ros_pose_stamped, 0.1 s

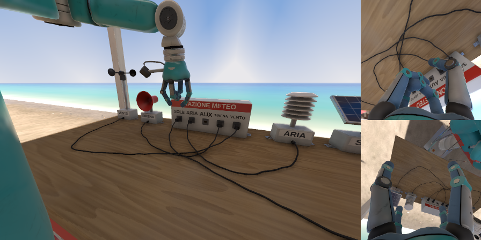R 387 -161 490, 0 0 -100, 0 100 0, 126, tips 0 -73 123, 72 0 123, 0 72 123, -72 0 123. L 427 345 161, 18 7 -98, -36 93 1, 30, tips 0 29 123, -11 0 99, 0 -15 123, 17 0 78. Base. Head 44 17. Camera 144 64 227, 69 66 -30, 69 -72 0
right_pose: {position: {x: 0.3867, y: -0.1613, z: 0.4898}, orientation: {x: 0.000, y: -1.000, z: 0.000, w: 0.002}}
right_gripper: {position: 0.1261}
right_thumb: {thumb_x: 0.0000, thumb_y: -0.0726, thumb_z: 0.1232}
right_index: {index_x: 0.0724, index_y: 0.0000, index_z: 0.1233}
right_middle: {middle_x: 0.0000, middle_y: 0.0724, middle_z: 0.1233}
right_ring: {ring_x: -0.0724, ring_y: 0.0000, ring_z: 0.1233}
left_pose: {position: {x: 0.4267, y: 0.3445, z: 0.1614}, orientation: {x: -0.179, y: 0.979, z: 0.021, w: 0.094}}
left_gripper: {position: 0.0304}
left_thumb: {thumb_x: 0.0000, thumb_y: 0.0291, thumb_z: 0.1226}
left_index: {index_x: -0.0115, index_y: 0.0000, index_z: 0.0989}
left_middle: {middle_x: 0.0000, middle_y: -0.0147, middle_z: 0.1234}
left_ring: {ring_x: 0.0172, ring_y: 0.0000, ring_z: 0.0775}
base: {forward: 0.0000, left: 0.0000, turn_left: 0.000}
head: {pan: 0.762, tilt: 0.302}

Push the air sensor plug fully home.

right_pose: {position: {x: 0.3873, y: -0.1612, z: 0.4897}, orientation: {x: 0.000, y: -1.000, z: 0.000, w: 0.002}}
left_pose: {position: {x: 0.4236, y: 0.3433, z: 0.1638}, orientation: {x: -0.179, y: 0.979, z: 0.021, w: 0.092}}
left_gripper: {position: 0.0314}
left_thumb: {thumb_x: 0.0000, thumb_y: 0.0296, thumb_z: 0.1230}
left_index: {index_x: -0.0160, index_y: 0.0000, index_z: 0.0928}
left_middle: {middle_x: 0.0000, middle_y: -0.0142, middle_z: 0.1234}
left_ring: {ring_x: 0.0172, ring_y: 0.0000, ring_z: 0.0797}
head: {pan: 0.759, tilt: 0.303}
